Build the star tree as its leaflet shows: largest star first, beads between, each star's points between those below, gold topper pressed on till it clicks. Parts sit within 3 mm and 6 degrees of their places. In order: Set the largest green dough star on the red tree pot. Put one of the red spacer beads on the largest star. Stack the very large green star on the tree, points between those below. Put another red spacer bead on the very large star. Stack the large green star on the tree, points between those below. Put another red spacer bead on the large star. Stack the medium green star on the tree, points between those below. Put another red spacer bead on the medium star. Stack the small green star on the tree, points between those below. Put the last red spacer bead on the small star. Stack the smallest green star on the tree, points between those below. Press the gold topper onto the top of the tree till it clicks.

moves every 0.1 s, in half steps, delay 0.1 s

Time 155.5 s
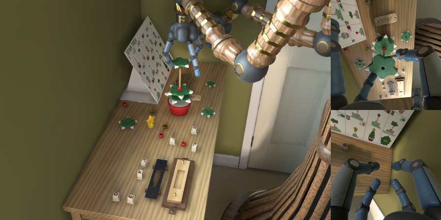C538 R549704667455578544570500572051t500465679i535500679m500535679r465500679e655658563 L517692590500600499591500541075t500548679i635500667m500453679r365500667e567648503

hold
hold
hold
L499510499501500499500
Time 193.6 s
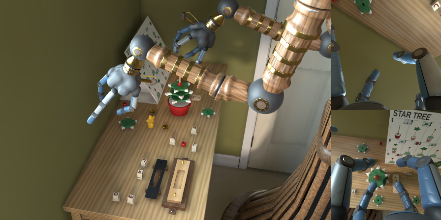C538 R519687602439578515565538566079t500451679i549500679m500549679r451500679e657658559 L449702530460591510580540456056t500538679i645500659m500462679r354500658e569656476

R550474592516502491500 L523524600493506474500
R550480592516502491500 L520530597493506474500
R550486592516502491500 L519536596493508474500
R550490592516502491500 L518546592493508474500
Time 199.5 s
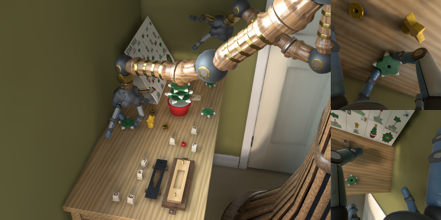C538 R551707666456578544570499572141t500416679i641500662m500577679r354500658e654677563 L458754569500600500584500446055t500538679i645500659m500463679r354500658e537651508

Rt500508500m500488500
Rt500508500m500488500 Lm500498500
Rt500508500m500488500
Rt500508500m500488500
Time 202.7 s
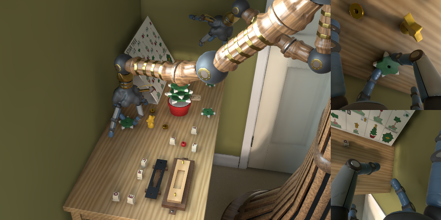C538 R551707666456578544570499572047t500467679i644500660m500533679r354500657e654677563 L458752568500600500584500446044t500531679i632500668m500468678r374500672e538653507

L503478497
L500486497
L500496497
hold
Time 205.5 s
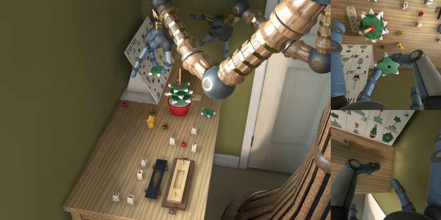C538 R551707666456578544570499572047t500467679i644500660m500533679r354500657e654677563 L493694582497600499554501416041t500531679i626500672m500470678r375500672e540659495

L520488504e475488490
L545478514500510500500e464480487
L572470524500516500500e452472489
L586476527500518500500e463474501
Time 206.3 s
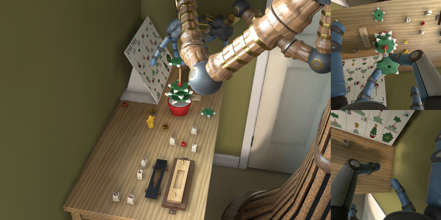C538 R552708666456578544570499572047t500467679i644500660m500533679r354500657e654677563 L516690590496600498540500408041t500531679i626500672m500470678r375500672e530653493

L504504499
hold
L500498497501500499500
hold
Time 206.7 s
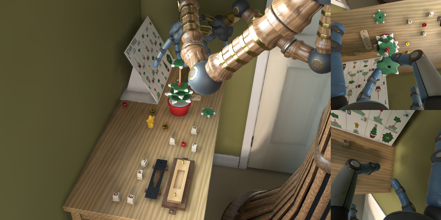C538 R551707666456578544570499572047t500467679i644500660m500533679r354500657e654677563 L517691591497600498540500408041t500531679i626500672m500470678r375500672e530653493

L500508497
L500520497
L500524497
L500520497
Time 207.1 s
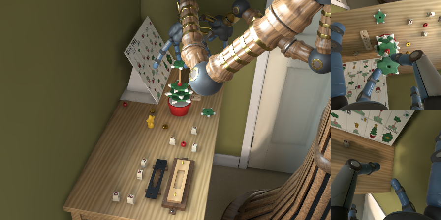C538 R551707666456578544570499572047t500467679i644500660m500533679r354500657e654677563 L517693591497600499540500408041t500531679i626500672m500470678r375500672e531654492

L502516496
L503512497
L501506499501502501500
hold
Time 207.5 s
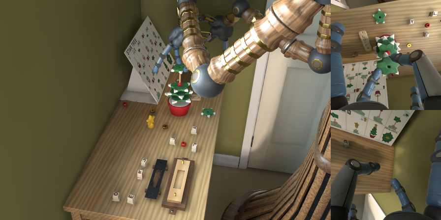C538 R551707666456578544570499572047t500467679i644500660m500533679r354500657e654677563 L517698591497600499540500408041t500530679i626500672m500470678r375500672e532655492

hold
L502510496t500496498i499500501m500504499
L502522496
L500534497
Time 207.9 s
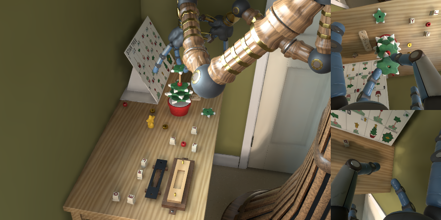C538 R551707666456578544570499572047t500467679i644500660m500533679r354500657e654677563 L517700590497600499539500408041t500530678i626500672m500470678r375500672e533656491

L501542499
L501546499
L500544497
L500536497
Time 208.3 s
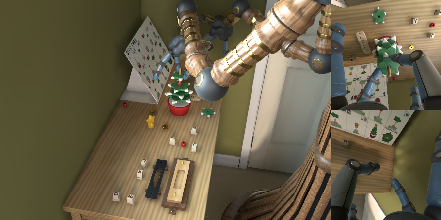C538 R551707666456578544570499572047t500467679i644500660m500533679r354500657e654677563 L517708591497600499539500408041t500530678i625500672m500470679r375500672e535657490

L503526497
L501512499
hold
hold
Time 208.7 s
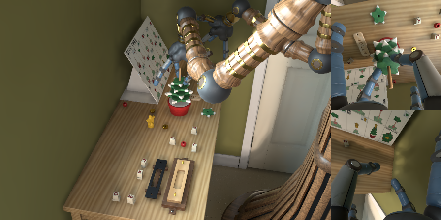C538 R551707666456578544570499572047t500467679i644500660m500533679r354500657e654677563 L517714591497600499539500408041t500530678i625500673m500470679r375500672e537659490

Lt500497499
Lt500499500m500501500
Lt500501500m500499500
Lt500501500m500498500
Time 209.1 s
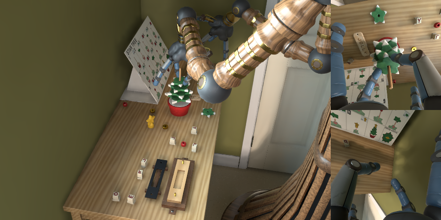C538 R551707666456578544570499572047t500467679i644500660m500533679r354500657e654677563 L517714591497600499539500408042t500531679i625500673m500470679r375500672e537659489

Lt500502500m500498500
L502498496t500502500m500497500
Lt500506500i504500498m500494500r496500498
Lt500505500i512500492r488500492
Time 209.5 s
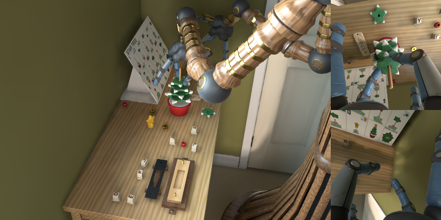C538 R551707666456578544570499572047t500467679i644500660m500533679r354500657e654677563 L517714591496600499539501408046t500533679i625500673m500468679r375500672e537659489

Li515500490r485500490
Li514500490r486500490
Li509500492r491500493
Li505500495r495500496
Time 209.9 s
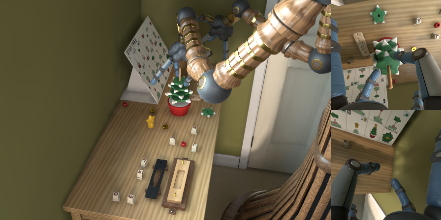C538 R551707666456578544570499572047t500467679i644500660m500533679r354500657e654677563 L517714591496600499539500408056t500538679i642500661m500463679r358500661e537659489

Li504500496r498500498
Li505500496r497500497
Lr498500498
Lt500501500i502500498m500499500r499500499
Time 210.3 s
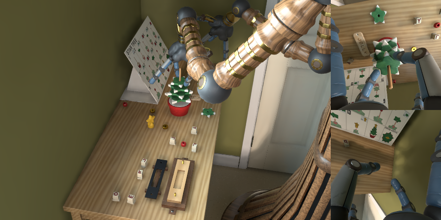C538 R551707666456578544570499572047t500467679i644500660m500533679r354500657e654677563 L517714591496600499539500408056t500538679i643500660m500462679r355500658e537659489

Lt500511504i495500504m500489504r505500504
Lt500534507i484500511m500466506r516500512
Lt500552504i474500516m500446503r528500517
Lt500556497i472500515m500442497r530500517
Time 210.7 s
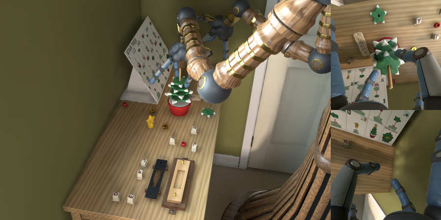C538 R551707666456578544570499572047t500467679i644500660m500533679r354500657e654677563 L517714591496600499539500408098t500560685i635500666m500442684r364500665e537659489

Lt500537494i480500510m500458494
Lt500521495r511500505
Lt500509497
hold
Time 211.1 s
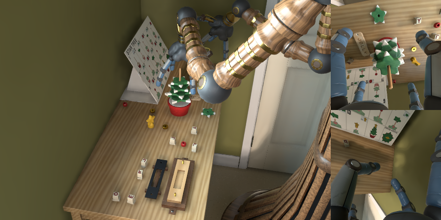C538 R551707666456578544570499572047t500467679i644500660m500533679r354500657e654677563 L517714591496600499539500408195t500608680i611500679m500392680r389500679e537659489

Lt500501499
L501496499t500493500i497500500m500502500r503500500
L501484499t500488500i491500500m500508500r509500500e487490504
L500466497t500488500i489500500m500511500r511500500
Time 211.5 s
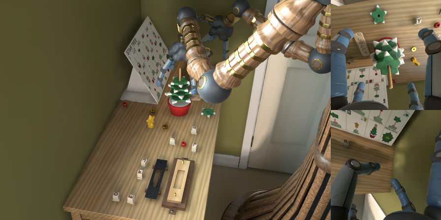C538 R551707666456578544570499572047t500467679i644500660m500533679r354500657e654677563 L517714591497600499539500408195t500607679i608500679m500392679r392500679e536658489

L497438494501498499500t500491499i490500499m500510499r511500499
L496422490503494497500t500494500i490500499m500510499r511500500
L484436479507484493500t500495500i490500500m500510500r511500500
L473462467510474491500t500495500i488500500m500512500r512500500
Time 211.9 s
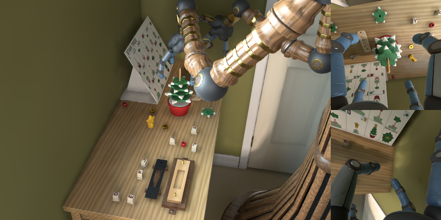C538 R551708666456578544570499572047t500467679i644500660m500533679r354500657e654677563 L516700590497600501542502409168t500594679i594500679m500407679r407500679e534657488

L468480461513468491500t500494500i488500500m500512500r511500500
L468490461515466489500t500493500i489500500m500511500r512500500
L468494461515468489500t500492500i488500500m500512500r512500500
L468494461515468489500t500492500i488500500m500512500r512500500
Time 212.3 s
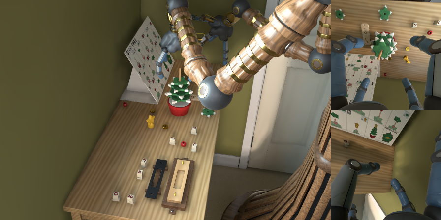C538 R551707666456578544570499572047t500467679i644500660m500533679r354500657e654677563 L510696583503599510561506421149t500588679i581500679m500419679r419500679e538661482

L468494464513468491500t500491500i488500500m500512500r512500500
L468496467515468492500t500491500i488500500m500512500r512500500
L469502471515468492500t500491500i488500500m500512500r512500500
L469508477513468491500t500491500i488500500m500512500r512500500e522514477
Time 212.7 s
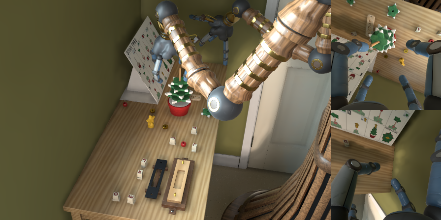C538 R551707666456578544570499572047t500467679i644500660m500533679r354500657e654677563 L502696576506597525581509442121t500575679i566500679m500435679r435500679e547667474

L468514486515468489500t500489500i488500500m500512500r512500500
L465518491516468491500t500488500i488500500m500512500r512500500
L468522494515468492500t500488500i488500500m500512500r512500500
L468522494515468492500t500488500i488500500m500512500r512500500
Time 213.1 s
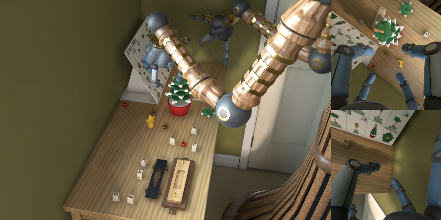C538 R551707666456578544570499572047t500467679i644500660m500533679r354500657e654677563 L495699573506593537593508464093t500562679i551500679m500449679r450500679e552670471

L469522496516468491500t500488500i487500500m500513500r513500500
L468522494516468491500t500488500i487500500m500513500r513500500
R501498499 L468522494515468492500t500488500i494500500m500506500r506500500
L468522494515468492500t500488500i494500500m500506500r505500500
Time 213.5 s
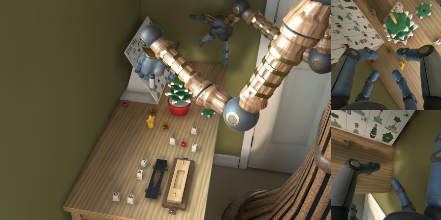C538 R551707666456578544570499572047t500467679i644500660m500533679r354500657e654677563 L487704573503588548599503489063t500546679i537500679m500464679r464500679e558672469

L468522494515468492500t500488500
L469522496515468492500t500495498i488500496m500512496r511500496
L469522496516468491500t500499500i499500500m500501500r501500500
L472522499516468491500t500498500i497500499m500503499r503500499
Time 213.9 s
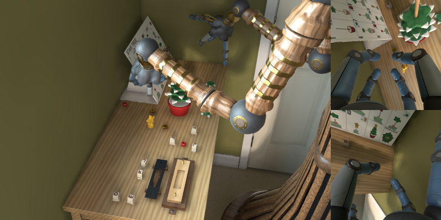C538 R551707666456578544570499572047t500467679i644500660m500533679r354500657e654677563 L479709573496582557599496513044t500535678i529500678m500471678r471500678e563673469

L473522503515468492500t500489497i489500495m500511495r512500495
L476522506513470494500t500499501i503500501m500497501r497500501
L481524509513472494500t500501501r495500502
L484522512513472494500t500504502
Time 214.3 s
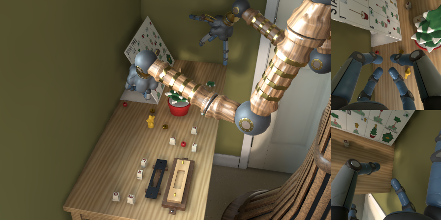C538 R551707666456578544570499572047t500467679i644500660m500533679r354500657e654677563 L473714574489577563594487533032t500528677i524500676m500477676r477500676e565674469

L484522515513472494500
L485524516513474494500i501500500m500499500
L488524516512474495500
L486522518512472495500
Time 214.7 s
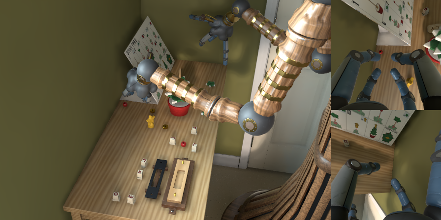C538 R551707666456578544570499572047t500467679i644500660m500533679r354500657e654677563 L468720577479571567583477551045t500532679i532500679m500468679r468500679e569675469

L486522518513472494500
L486522518513474494500
L485524516513474494500
L485522516513474494500
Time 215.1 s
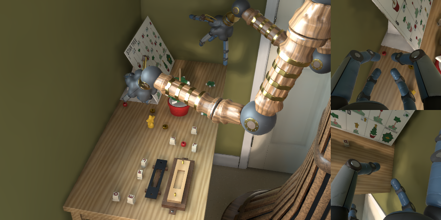C538 R551707666456578544570499572047t500467679i644500660m500533679r354500657e654677563 L464725581469566568569467564045t500533679i532500679m500468679r468500679e570675470

L485522516512474495500
L486522518512474495500
L486522518512474492500
L486522518512472492500
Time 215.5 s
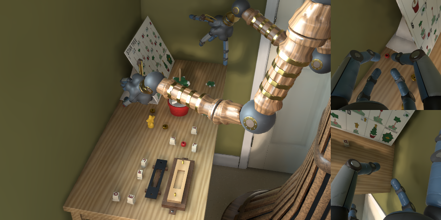C538 R551707666456578544570499572047t500467679i644500660m500533679r354500657e654677563 L460730585459562567553457573045t500533679i532500679m500468679r468500679e569675472

L486522518512472495500
L486522518512474495500
L486522518512474492500
L486520518512476492500
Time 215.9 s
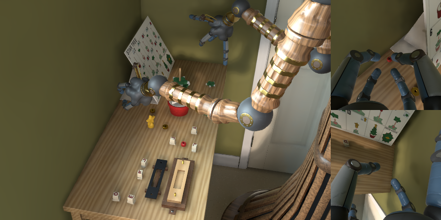C538 R551707666456578544570499572047t500467679i644500660m500533679r354500657e654677563 L456736589449559563535447578045t500533679i532500679m500468679r468500679e567674475

L489514512509480495500
L494508508506488497500
L498502504503494500500
hold
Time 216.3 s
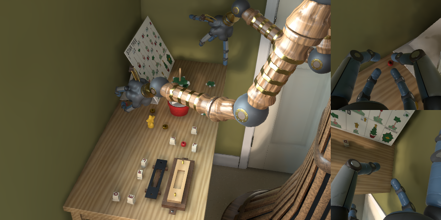C538 R551707666456578544570499572047t500467679i644500660m500533679r354500657e654677563 L454739591444558560523442578045t500533679i532500679m500468679r468500679e565673478

hold
hold
L500504506
L496512517
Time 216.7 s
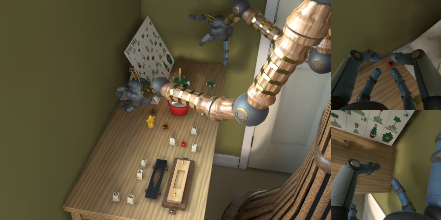C538 R551707666456578544570499572047t500467679i644500660m500533679r354500657e654677563 L453739592443557559523442578045t500533679i532500679m500468679r468500679e565673478

L493520528
L490528533
L490530533499500501500e456478534
L493532525
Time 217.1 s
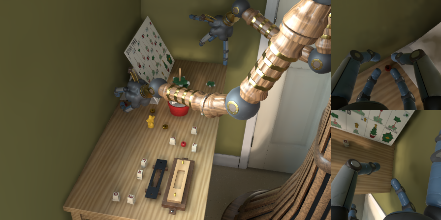C538 R551707666456578544570499572047t500467679i644500660m500533679r354500657e654677563 L451746600443557559523442578045t500533679i532500679m500468679r468500679e557669485

L496526514
L503518506
L501506499
hold
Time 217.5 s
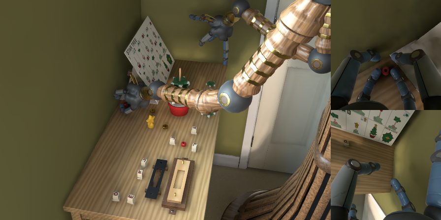C538 R551707666456578544570499572047t500467679i644500660m500533679r354500657e654677563 L450750602443557559523442578045t500533679i532500679m500468679r468500679e554667489

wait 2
L500500497t500495500i495500500m500505500r505500500
L499500499
Lt500495500i495500500m500505500r506500500
L501498499t500495500i495500500m500505500r505500500
